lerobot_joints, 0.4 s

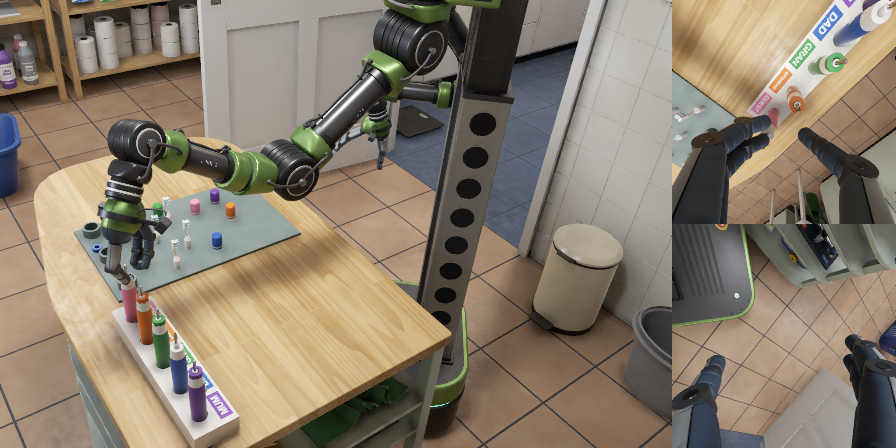R joints 0 -48 138 0 -109 0, 184 -219 760, 37 0 -93, 93 0 37, 126, tips 0 -75 146, 12 74 147, -12 74 147. L joints 45 49 75 -21 -90 -152, 527 718 1019, -1 -2 -100, 19 98 -2, 30, tips 0 24 146, 12 -23 147, -12 -23 147. Torso joints 566. Base. Camera 103 1579 1806, 6 -80 -59, -99 -12 6
{"right_j1.pos": -0.3, "right_j2.pos": -48.2, "right_j3.pos": 138.4, "right_j4.pos": 0.1, "right_j5.pos": -108.7, "right_j6.pos": 0.2, "right_grip.pos": 100, "right_thumb_x.pos": 0.0, "right_thumb_y.pos": -74.9, "right_thumb_z.pos": 145.6, "right_index_x.pos": 11.5, "right_index_y.pos": 73.7, "right_index_z.pos": 146.7, "right_middle_x.pos": -11.5, "right_middle_y.pos": 73.7, "right_middle_z.pos": 146.7, "left_j1.pos": 44.7, "left_j2.pos": 48.6, "left_j3.pos": 74.8, "left_j4.pos": -20.9, "left_j5.pos": -90.1, "left_j6.pos": -151.9, "left_grip.pos": 24, "left_thumb_x.pos": 0.0, "left_thumb_y.pos": 24.2, "left_thumb_z.pos": 145.8, "left_index_x.pos": 11.5, "left_index_y.pos": -22.7, "left_index_z.pos": 146.6, "left_middle_x.pos": -11.5, "left_middle_y.pos": -23.0, "left_middle_z.pos": 146.6, "t1.pos": 566.1, "forward.pos": 0.0, "left.pos": 0.0, "turn_left.pos": 0.0}

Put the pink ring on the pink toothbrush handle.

{"right_j1.pos": -0.4, "right_j2.pos": -48.3, "right_j3.pos": 138.4, "right_j4.pos": 0.2, "right_j5.pos": -108.7, "right_j6.pos": 0.3, "right_grip.pos": 100, "right_thumb_x.pos": 0.0, "right_thumb_y.pos": -74.8, "right_thumb_z.pos": 145.6, "right_index_x.pos": 11.5, "right_index_y.pos": 73.6, "right_index_z.pos": 146.8, "right_middle_x.pos": -11.5, "right_middle_y.pos": 73.6, "right_middle_z.pos": 146.8, "left_j1.pos": 33.8, "left_j2.pos": 48.9, "left_j3.pos": 74.3, "left_j4.pos": -27.9, "left_j5.pos": -93.9, "left_j6.pos": -142.4, "left_grip.pos": 23, "left_thumb_x.pos": 0.0, "left_thumb_y.pos": 24.2, "left_thumb_z.pos": 145.7, "left_index_x.pos": 11.5, "left_index_y.pos": -22.0, "left_index_z.pos": 146.5, "left_middle_x.pos": -11.5, "left_middle_y.pos": -23.1, "left_middle_z.pos": 146.5, "t1.pos": 566.1, "forward.pos": 0.0, "left.pos": -0.1, "turn_left.pos": 0.0}
